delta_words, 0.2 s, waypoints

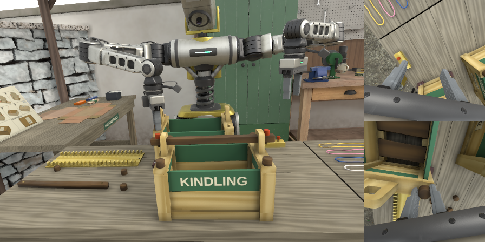R -108 267 818, 0 100 0, 29 0 -96, 22. L 370 176 803, 0 100 0, -73 0 -68, 67. Base. Camera 433, -2 30 95, 100 7 0

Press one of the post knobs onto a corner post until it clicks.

R right 0 tipaway 0 close 22 L left 1 up 1 B500500499
